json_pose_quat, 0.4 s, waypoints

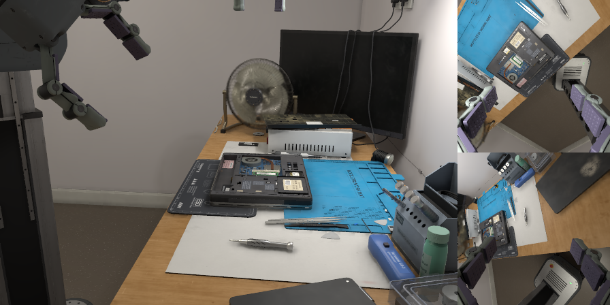R 653 13 349, 8 66 -75, 41 -71 -57, 106. L 399 455 441, 0 0 -100, 0 -100 0, 106. Camera 1118 -200 427, -75 59 -30, 62 78 0
{"right": {"position": [0.653, 0.013, 0.349], "rotation": [0.335, -0.918, -0.183, -0.110], "gripper": 0.106}, "left": {"position": [0.399, 0.455, 0.441], "rotation": [0.002, 1.000, 0.000, -0.001], "gripper": 0.106}}

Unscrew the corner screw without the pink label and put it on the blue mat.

{"right": {"position": [0.599, -0.059, 0.255], "rotation": [0.380, -0.916, -0.048, -0.119]}, "left": {"rotation": [0.001, 1.000, 0.000, 0.000]}}
